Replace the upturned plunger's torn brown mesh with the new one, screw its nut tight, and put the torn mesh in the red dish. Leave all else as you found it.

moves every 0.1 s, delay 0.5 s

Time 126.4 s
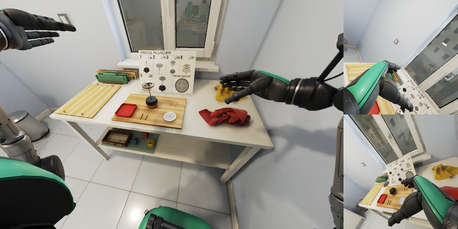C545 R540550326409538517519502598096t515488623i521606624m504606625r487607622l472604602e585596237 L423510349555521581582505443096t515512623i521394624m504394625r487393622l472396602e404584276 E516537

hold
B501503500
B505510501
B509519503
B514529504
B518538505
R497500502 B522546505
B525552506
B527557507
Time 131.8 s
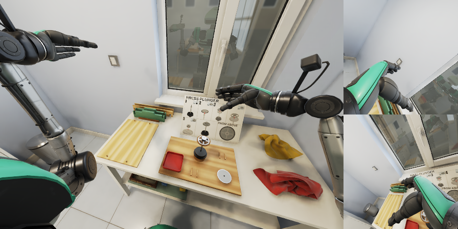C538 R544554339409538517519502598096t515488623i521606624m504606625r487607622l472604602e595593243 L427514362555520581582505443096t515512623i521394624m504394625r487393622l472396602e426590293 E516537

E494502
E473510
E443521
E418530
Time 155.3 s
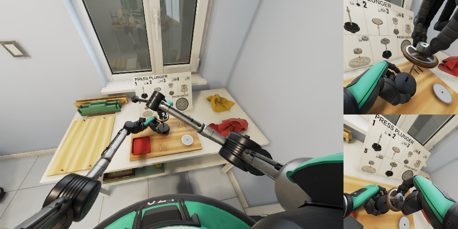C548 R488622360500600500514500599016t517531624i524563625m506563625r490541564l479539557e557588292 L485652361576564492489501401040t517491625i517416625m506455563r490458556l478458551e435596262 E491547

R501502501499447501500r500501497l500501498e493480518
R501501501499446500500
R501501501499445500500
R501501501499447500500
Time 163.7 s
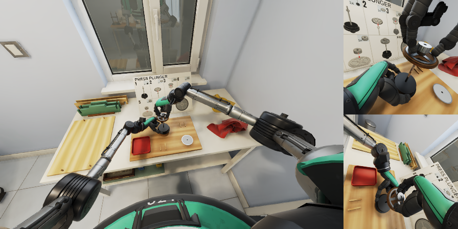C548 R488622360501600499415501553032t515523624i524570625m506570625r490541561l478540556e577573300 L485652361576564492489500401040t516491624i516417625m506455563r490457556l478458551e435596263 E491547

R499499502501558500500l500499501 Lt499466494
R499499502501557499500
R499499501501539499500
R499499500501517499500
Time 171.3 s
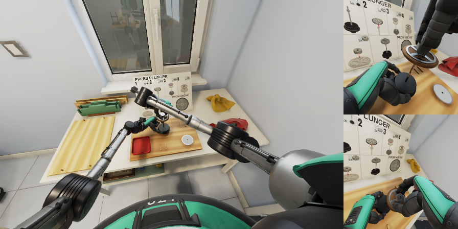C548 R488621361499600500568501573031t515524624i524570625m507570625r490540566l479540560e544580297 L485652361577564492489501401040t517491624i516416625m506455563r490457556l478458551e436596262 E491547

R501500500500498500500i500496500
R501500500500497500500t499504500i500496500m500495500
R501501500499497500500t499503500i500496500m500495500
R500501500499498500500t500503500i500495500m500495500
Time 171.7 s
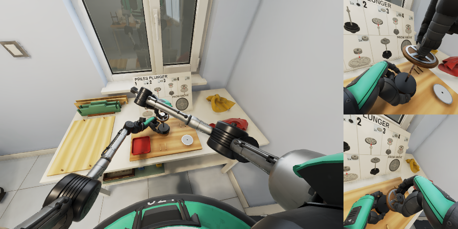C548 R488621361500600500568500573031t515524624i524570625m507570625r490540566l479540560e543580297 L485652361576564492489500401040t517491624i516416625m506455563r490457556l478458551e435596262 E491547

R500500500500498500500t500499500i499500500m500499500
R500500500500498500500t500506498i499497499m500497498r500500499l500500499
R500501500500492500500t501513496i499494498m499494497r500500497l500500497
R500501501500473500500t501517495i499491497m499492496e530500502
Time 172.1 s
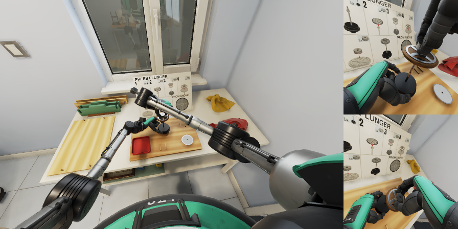C548 R488621360500600501566500575021t515528624i524565625m507565625r490540566l479540560e544581297 L485652361576564492489500401040t517491624i516416625m506455563r490457556l478458551e435596262 E491547

R501500501500454500500t501515496r500500497l501500497
R501500500500444500500r500500497l501501498
R501500500500442500500m500493498l501500498
R500500500500442500500r500500497l500500498e546487501
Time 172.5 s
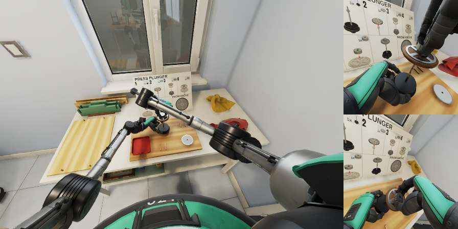C548 R488621360500600500563500578019t515529624i524564625m507563625r490540566l479540559e545581297 L485652361576564492489500401040t517491624i516416625m506455563r490457556l478458551e435596262 E491547

R500501500499443500500i498490497l500500498
R500501500499445501500r499500497l500500498
R500501500499446501500e515480508
R501501500499449501500r500501498l500501498
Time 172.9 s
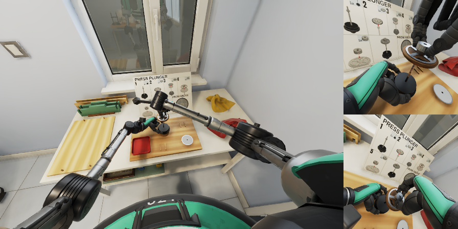C548 R488622360500600500502500600017t515531624i524564625m506562624r491540562l479540556e562581297 L485652361576564492489500401040t516491624i516416625m506455563r490457556l478458551e435596263 E491547

R501501501499451501500
R500501501499450501500
R500502501499448500500r499501499l500501499
R500501501499448500500
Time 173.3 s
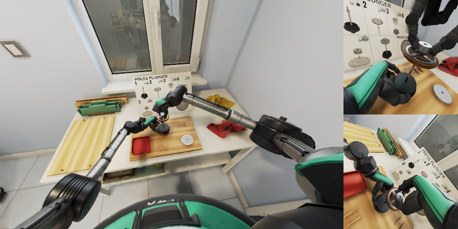C548 R488621360501600500429500570017t515531624i524564625m506562625r490540559l479540553e577574299 L485652361576564492489501401040t516491624i516417625m506455563r490457556l478458551e435596262 E491547

R500501501499452500500
R500502501499457500500r500502499e443476512
R501501500500469500500
R501500500500485499500
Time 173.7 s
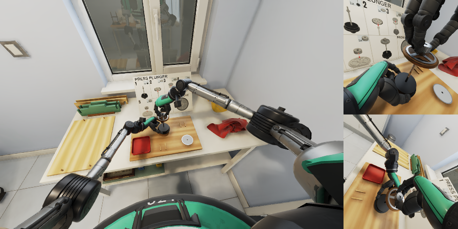C548 R489621361500600501400500505017t515531624i523564625m506562625r491541557l479541552e574569303 L485652361576564492489501401040t516491624i517417625m506455563r490457556l478458551e435596262 E491547

R501501500500496499500
hold
R501500501500500500500
hold
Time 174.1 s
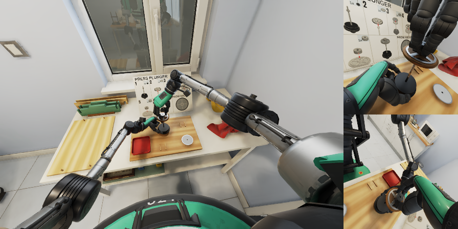C548 R488621361499600500418499443017t515531624i523563625m506562625r490542556l478542551e553562309 L485652361576564492489500401040t516491624i516416625m506455563r490457556l478458551e435596262 E491547

hold
hold
hold
R501501501500502500500t501508498i499495499m500496499
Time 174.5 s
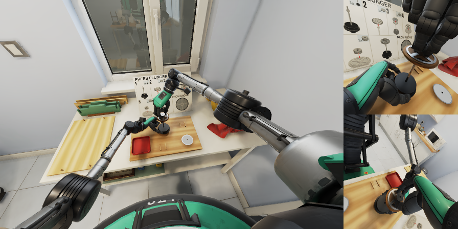C548 R488621361499600500423499437017t515530624i523563625m506562625r490543556l478542551e546559310 L485652361576564492489500401040t516491624i516417625m506455563r490457556l478458551e435596262 E491547

R501501501500503499500t500501500i500499500m500499500
R501501500500505499500t500499500i500501500m500501500
R501501500501510499500t500499500i500501500m500501500
R501502501501525500500t500498500i500502500m500502500
R501501501500541500500t500498500i500503500m500502500
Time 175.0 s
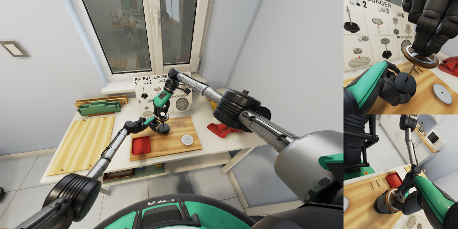C548 R488621361499600500423499436017t515530624i523563625m506562625r490543556l478542551e546559310 L485652361576564492489500401040t516491624i516417625m506455563r490457556l478458551e435596262 E491547

R502500500500549501500t501495500i500505500m500507499r500499502l500499501
R501499500501551501500t501496500m501507499r500498506l501498505e551509486
R499499500501550501500r500499504l500499504
R498499499500548502500m500501500r500497504l501498504e528506488
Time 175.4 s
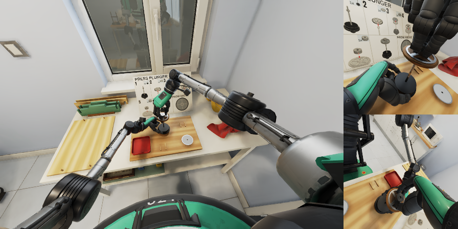C548 R488621361500600500416500446021t514528624i523565625m506564626r490543556l478542551e550561309 L485652361577564492489500401040t516491624i516416625m506455563r490457556l478458551e436596262 E491547

R498500499500547502500m500499500r500498504l501498503
R499499500501548501500
R499498501501549501500l500500502
R498499501501552501500r500500502
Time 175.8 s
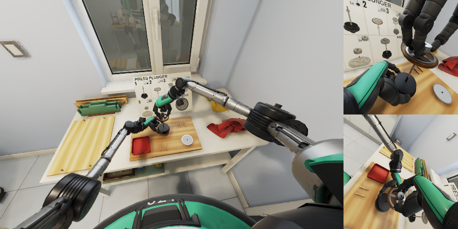C548 R489622361502600500401502512031t515524624i523569625m506571625r490541560l479540554e571567305 L485652361576564492489500401040t516491624i516416625m506455563r490457556l478458551e435596262 E491547

R498499501501555500500r500501502
R498498501501557500500l500500501
R498499502501558500500e451510502
R498499502500558499500
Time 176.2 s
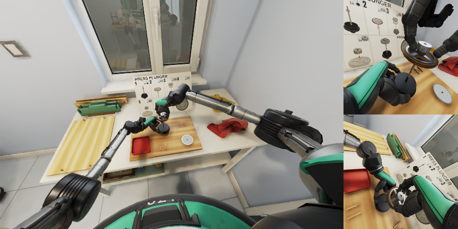C548 R489621360500600499431501573032t515524624i523570625m506571625r490539564l479538558e579570301 L485652361576564492489500401040t516491624i516416625m506455563r490457556l478458551e435596262 E491547

R498499502500558499500
R498500500500544499500
R499499500500521499500
hold
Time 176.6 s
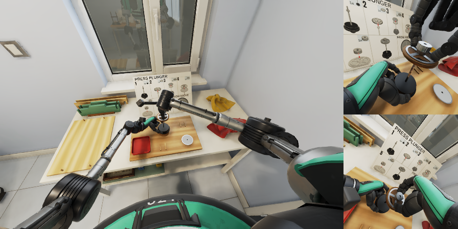C548 R488621360499600499504501600032t515523624i523570625m506571625r490540566l479539559e569577299 L485652361576564492489500401040t516491624i516416625m506455563r490457556l478458551e435596262 E491547

R501500501
hold
hold
R499500501500499500500t500503500i500497500m500498500
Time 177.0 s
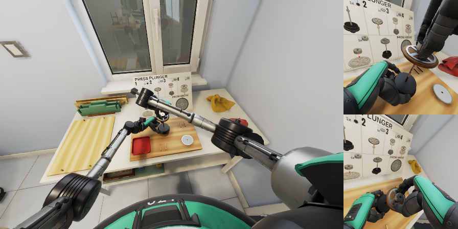C548 R488622360499600500567501574032t515523624i523570625m506571625r490540566l479539559e547578299 L485652361577564492489500401040t516491624i516416625m506455563r490457556l478458551e436596263 E491547

R500499501500498500500t500505500i500495500m500496500
R501498501500498500500
R501499501500498500500t500504500i500495500m500496500
R500500501500497500500t500504500i500495500m500496500
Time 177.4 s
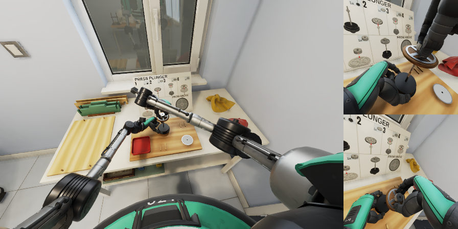C548 R488622360500600500568500573032t515523624i523570625m506571625r490540566l479539559e545578299 L485652361576564492489500401040t516491624i516416625m506455563r490457556l478458551e435596263 E491547

R500500500500497500500t500499500i500495500m500496500
R500500500500498500500i500500499m500496501
R500501501500494500500m500496501
R500501501500475500500t500503499i500496499m500500499e527500503
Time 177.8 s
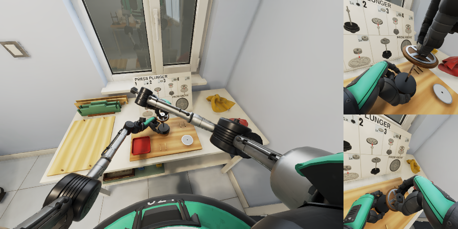C548 R488621360500600500566500575023t515528624i523565625m506567625r490540566l479539559e546578299 L485652361576564492489500401040t516491624i516416625m506455563r490457556l478458551e435596263 E491547

R500500500500455500500t501510498i499493499m500497498r500500498l500501499
R501500499500445500500t501513497i499492499m500495497r500500497l501500497
R501500499499443500500t501513497i499492498m500494498r500500497l501501497e552491499
R501500500499442500500t501514496i498490497m500493497r500500497
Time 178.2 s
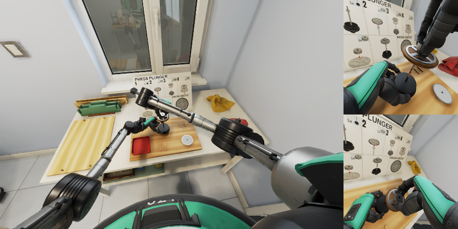C548 R488621360500600500563500577021t515527624i524564625m506563626r490540566l479539559e547578299 L485652361576564492489500401040t516491624i516417625m506455563r490457556l478458551e435596262 E491547

R501501500500443500500t501515496i498489497m499492497r500500497l501501498
R501501499500446501500r500500497l500500498e528480503
R501501500499450501500t501514496r500500497l500500498
R502501501499452501500i498489496m500492497r500500497l500500498
